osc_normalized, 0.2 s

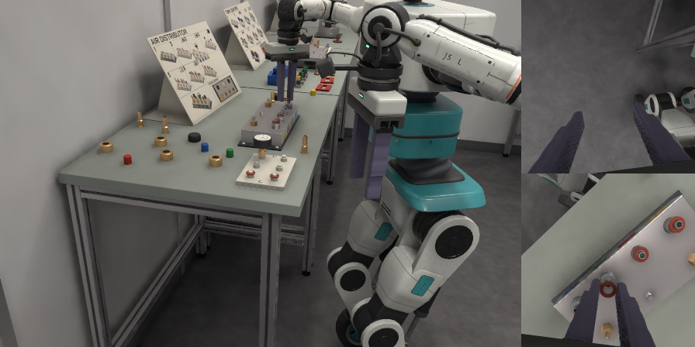R 288 -323 964, 0 0 -100, 95 30 0, 22. L 299 400 1029, 0 0 -100, 0 -100 0, 68. Base. Camera 595 1098 1390, -15 -89 -43, -99 15 2

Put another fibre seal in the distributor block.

[-0.001, 0.000, -0.053, 0.000, 0.000, 0.000, 0.72, 0.000, 0.000, 0.000, 0.000, 0.000, 0.000, -0.06, 0.000, 0.000, 0.000]
